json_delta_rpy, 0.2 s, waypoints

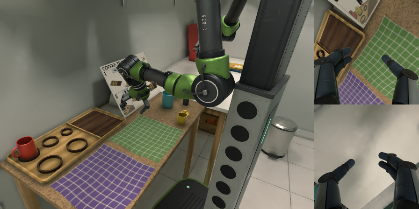R 501 -679 250, 19 -22 -96, -38 -92 14, 56, tips 0 -37 145, 12 36 147, -12 36 147. L 354 183 123, 40 -3 -91, -71 -64 -30, 71, tips 0 45 145, 12 -44 147, -12 -43 147. Base. Camera -248 739 592, 56 -68 -47, -76 -65 5

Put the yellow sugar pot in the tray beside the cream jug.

{"right": {"position": {"x": 0.2, "y": 0.9, "z": 0.6}, "rotation": {"roll": 0.0, "pitch": 0.0, "yaw": 0.5}, "thumb": {"thumb_x": 0.0, "thumb_y": -0.9, "thumb_z": 0.0}, "index": {"index_x": 0.0, "index_y": -0.5, "index_z": 0.0}, "middle": {"middle_x": 0.0, "middle_y": -0.5, "middle_z": 0.0}}, "left": {"position": {"x": -43.9, "y": -81.4, "z": -5.0}, "rotation": {"roll": -10.1, "pitch": 9.0, "yaw": 14.0}, "grip": 0.57, "thumb": {"thumb_x": 0.0, "thumb_y": 0.3, "thumb_z": 0.0}, "index": {"index_x": 0.0, "index_y": -0.3, "index_z": 0.0}, "middle": {"middle_x": 0.0, "middle_y": -0.3, "middle_z": 0.0}}, "base": {"forward": 0.4, "left": 0.3, "turn_left": 0.0}}
